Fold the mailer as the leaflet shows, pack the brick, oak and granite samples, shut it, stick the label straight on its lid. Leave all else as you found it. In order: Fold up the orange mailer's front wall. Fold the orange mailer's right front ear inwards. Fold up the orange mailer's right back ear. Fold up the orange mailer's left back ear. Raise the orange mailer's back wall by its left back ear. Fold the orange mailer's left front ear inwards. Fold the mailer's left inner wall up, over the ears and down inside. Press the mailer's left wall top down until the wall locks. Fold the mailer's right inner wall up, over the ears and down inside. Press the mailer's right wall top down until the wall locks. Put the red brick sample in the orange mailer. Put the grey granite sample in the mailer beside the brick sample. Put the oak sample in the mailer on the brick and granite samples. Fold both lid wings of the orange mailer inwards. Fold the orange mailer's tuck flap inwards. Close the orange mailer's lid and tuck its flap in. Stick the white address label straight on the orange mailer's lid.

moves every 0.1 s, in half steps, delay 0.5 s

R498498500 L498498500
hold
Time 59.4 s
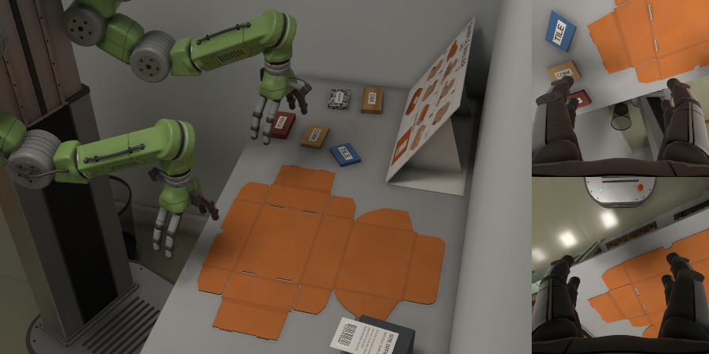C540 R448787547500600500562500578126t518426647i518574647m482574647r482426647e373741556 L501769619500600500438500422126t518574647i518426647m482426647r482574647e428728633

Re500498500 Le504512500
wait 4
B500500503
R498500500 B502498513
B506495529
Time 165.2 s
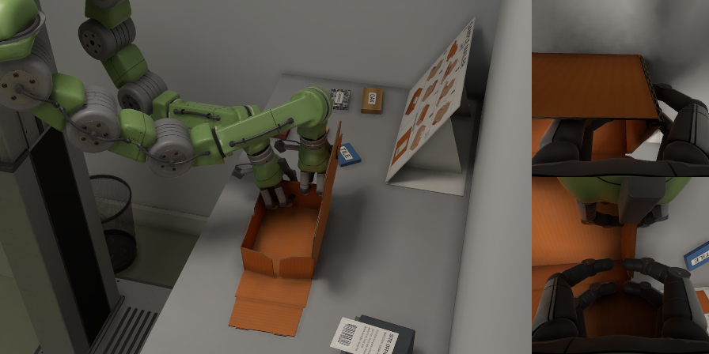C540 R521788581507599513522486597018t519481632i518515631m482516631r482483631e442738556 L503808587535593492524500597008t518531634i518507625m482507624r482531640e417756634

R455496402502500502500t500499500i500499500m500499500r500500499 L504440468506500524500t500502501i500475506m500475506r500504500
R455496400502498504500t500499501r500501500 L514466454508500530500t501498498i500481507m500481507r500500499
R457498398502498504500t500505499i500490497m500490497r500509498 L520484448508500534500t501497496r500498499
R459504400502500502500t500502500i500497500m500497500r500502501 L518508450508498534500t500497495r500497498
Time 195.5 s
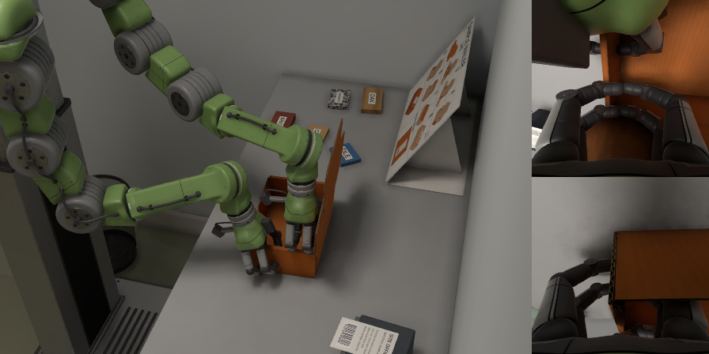C540 R494808538535593491524500597006t519488629i518510628m482510628r482489629e396762543 L511795538500599484524516596000t518509630i518497627m482494628r482507630e454733599

Lt500498500
hold
L498558510
L498538510e496510496
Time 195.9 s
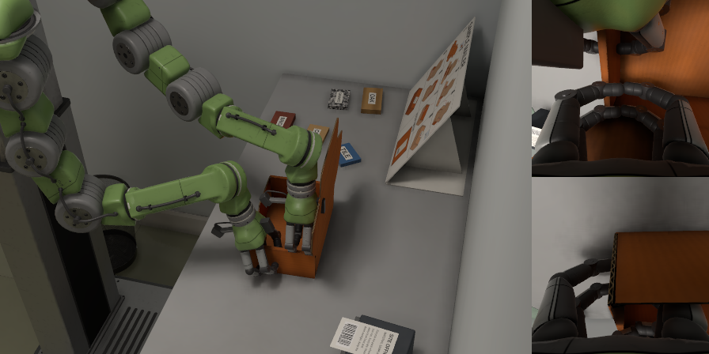C540 R493808538535593491524500597006t519488629i518510629m482510628r482489629e396762543 L511796538501598482525517595000t518509629i518497625m482495627r482507630e454734600

L496512508e496506496
L496492506e496500496
Ri500495497 L496474504
L496472502t500498499i500502501
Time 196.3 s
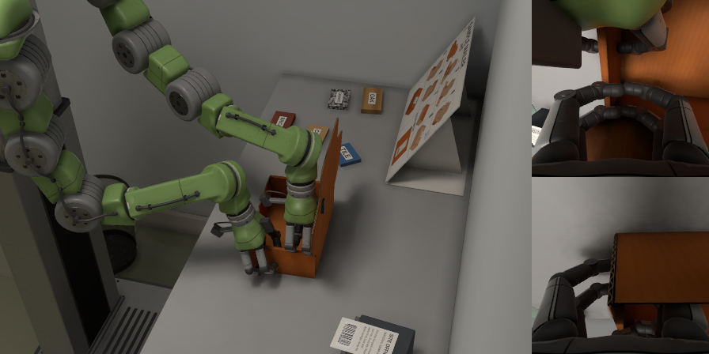C540 R493808538535593491524500597006t519488629i518510629m482510628r482488629e396762543 L511796538501598481525518595000t518509629i518497624m482495626r482508630e454734600

Lr500497498
hold
Li500501500m500502499
Rt500502499i500496498m500495498r500505498 L500498504
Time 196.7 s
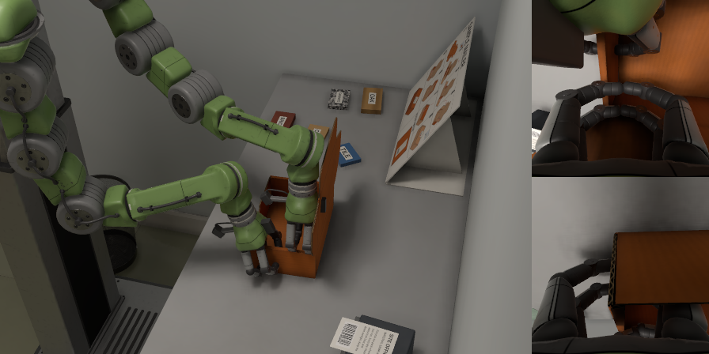C540 R494809538535593491524500597005t519489629i518510628m482510627r482489629e396762543 L511795539499599485524515596000t518509631i518496628m482494629r482507630e454735600

Rt500501499i500499499m500498499r500502499 L502486514
Rt500499500i500501500m500501500r500499500 L504472528
R500498500t500498500i500501500 L500464548
R500494502t500498500i500502500m500502500r500498500 L491464568
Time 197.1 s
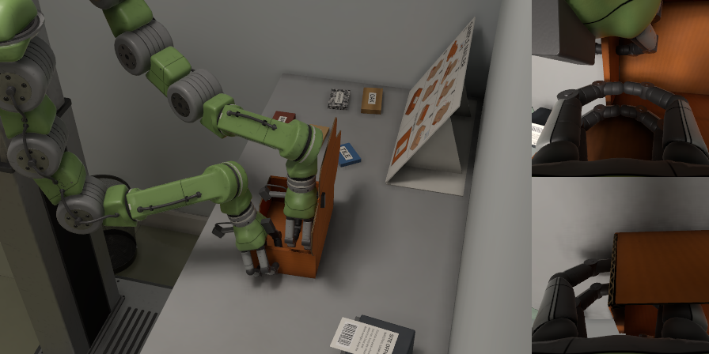C540 R494809538535593491524500597005t519489629i518510628m482510628r482489629e396762543 L511792539500599485524514596000t518509631i518497629m482494630r482507630e454734599

R506484502t500497500i500502500m500502500r500497500 L483468582
R512472504t500494500i500507500m500506500r500494500 L479474584
R508464504500498500500t500494501i500508501m500507502r500493501 L477478582
R502464502t500495501m500507502 L479480576
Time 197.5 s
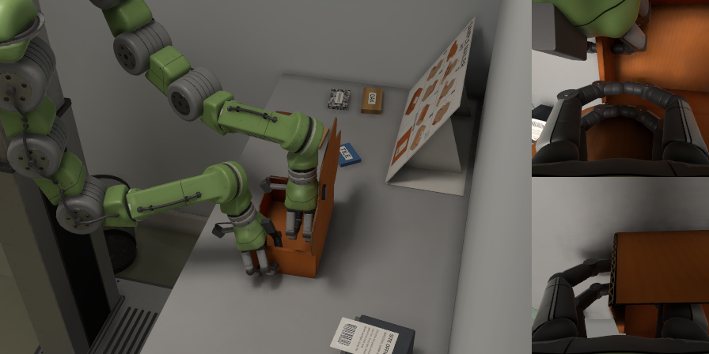C540 R494809538535593491524500597007t519488629i518511628m482511628r482488629e395762543 L512788543500599485524514596000t518509631i518497629m482494629r482507630e454734601

R500470500i500504501r500497501 L484486556
R500478500i500502501m500503501 L490492536
Rr500499501 L494496518
Ri500501501m500501501
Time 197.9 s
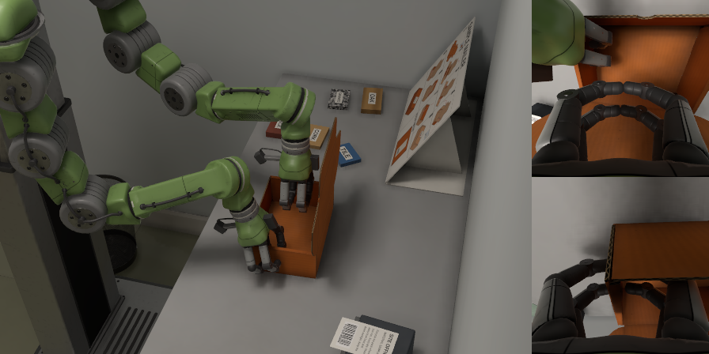C540 R495805538535593492523500597017t519483629i518515629m482515628r482483629e397762543 L509781559501599485524515596000t518509631i518497629m482494629r482507630e448737611

R498500500
hold
hold
hold
